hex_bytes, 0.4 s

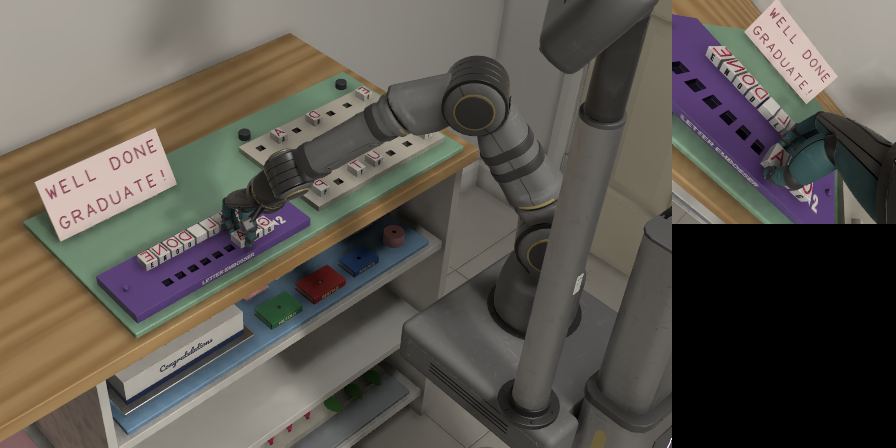R -122 1103 1223, 0 100 0, -68 0 73, 24, tips 13 20 105, 17 57 106, 4 57 105. Base. Camera 1146, 2 66 75, 100 -3 0

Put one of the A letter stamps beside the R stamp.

8087FF7EF800800800AF87F078F81280485E81280181F806800800800
